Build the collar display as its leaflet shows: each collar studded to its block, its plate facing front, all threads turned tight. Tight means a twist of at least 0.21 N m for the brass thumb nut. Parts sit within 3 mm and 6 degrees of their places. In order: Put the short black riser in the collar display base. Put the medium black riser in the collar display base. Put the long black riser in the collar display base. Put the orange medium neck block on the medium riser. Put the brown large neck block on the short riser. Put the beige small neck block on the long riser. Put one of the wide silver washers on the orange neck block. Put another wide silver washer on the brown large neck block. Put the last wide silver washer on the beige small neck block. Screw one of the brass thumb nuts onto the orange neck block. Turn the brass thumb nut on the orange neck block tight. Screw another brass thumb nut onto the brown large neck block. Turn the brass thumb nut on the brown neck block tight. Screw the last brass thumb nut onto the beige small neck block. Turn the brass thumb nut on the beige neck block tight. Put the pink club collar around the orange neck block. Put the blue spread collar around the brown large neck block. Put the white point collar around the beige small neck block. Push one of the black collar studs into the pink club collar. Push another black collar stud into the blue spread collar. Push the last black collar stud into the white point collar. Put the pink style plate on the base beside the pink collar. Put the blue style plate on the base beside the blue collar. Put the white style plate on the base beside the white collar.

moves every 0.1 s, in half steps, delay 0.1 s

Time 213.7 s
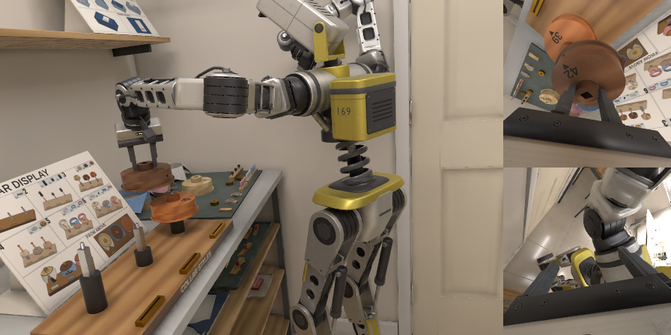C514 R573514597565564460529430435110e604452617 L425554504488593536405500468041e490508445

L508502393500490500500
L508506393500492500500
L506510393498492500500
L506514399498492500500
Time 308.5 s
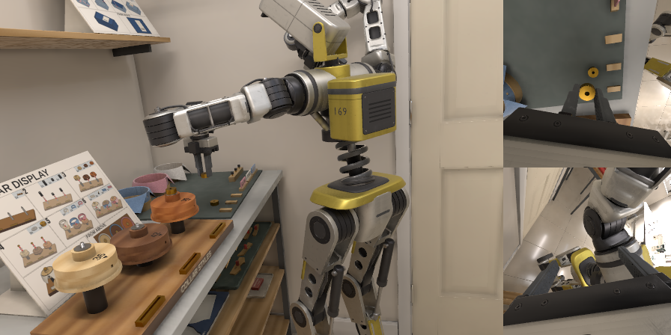C514 R577514597561564454524430433110e610452614 L454581566500600500585500447027e445526494

L474468403500474500500
L477468407498468500500
L477470409498466500500
L477470411500464500500e568468428
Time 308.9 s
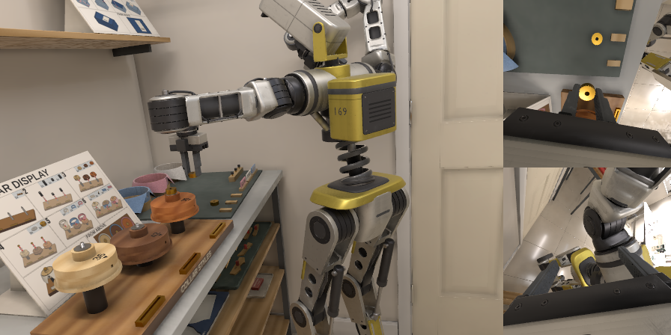C514 R577514597561564454524430433110e610452614 L448573545500600500594500465027e455515473

L477470413500464500500
L477474415500464498500
L479478419498466498500
L482482425498466500500
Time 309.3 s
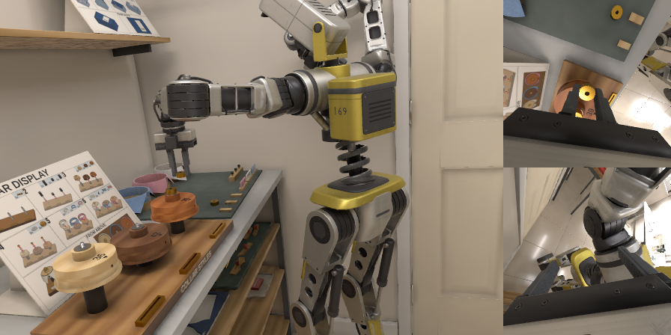C514 R577514597561564455524430433110e610452614 L443567525500600501600500492027e470508458

L482488429500464500500
L482492433500464500500
L482496435498464500500
L482500433498464500500
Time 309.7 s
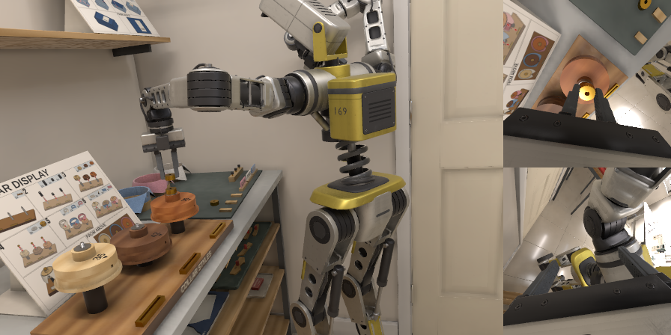C514 R577514597561564455524430433110e610452614 L439564509500600501598500519027e482504452

L482502427500466500500e541496484
L479504417500466502500e539500486
L477506409498466500500e535500488
L474508403498468500500
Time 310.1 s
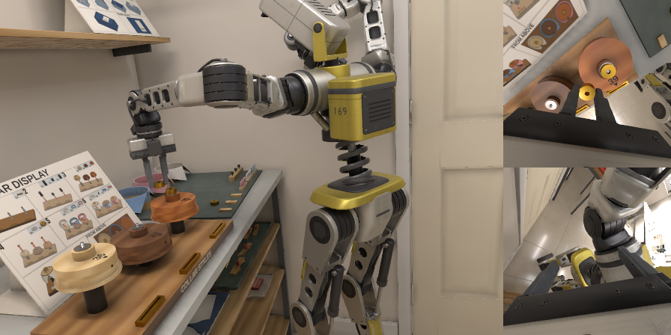C514 R577514597561564455524430433110e610452614 L435565493500600501590500545027e491503448

L474510401500470500500
L474512403500472500500
L477516411498476500500
L487526445498486502500
